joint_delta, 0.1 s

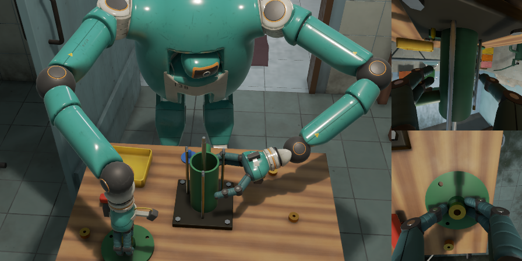R joints 108 49 -89 66 -83 74 -134, 632 -184 28, 0 0 -100, 99 -11 0, 30, tips 0 -25 144, 12 22 146, -12 24 146. L joints 77 71 -76 109 13 18 -38, 495 38 97, 23 -95 -22, 97 24 -1, 87, tips 0 53 146, 12 -51 147, -12 -51 147. Torso joints 374. Base. Camera 1347 -26 1049, -74 1 -67, 3 100 -1

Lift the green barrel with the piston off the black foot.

R499500500500501501500485t500534484i500474489m500469487 L511477498496498477506499t500500500i500500500m500500500 B500500500
